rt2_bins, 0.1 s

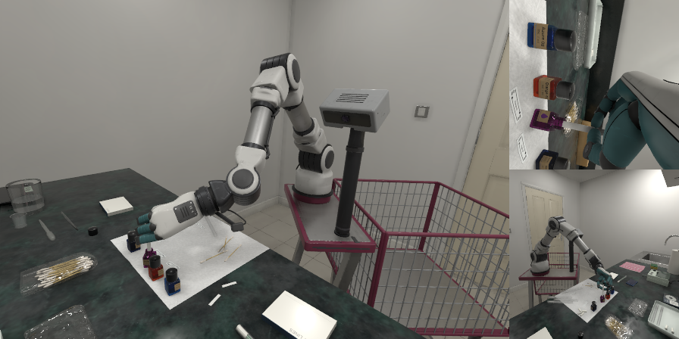R 766 437 78, 80 -35 -48, 44 89 8, 0, tips 17 36 106, 19 54 108, 6 43 69, -10 41 61. Camera 547 924 379, -2 -96 -29, -100 1 4

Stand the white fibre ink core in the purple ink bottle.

0 128 128 125 128 128 128 255 128 128 128 128 128 128 128 128 128 128 128 128
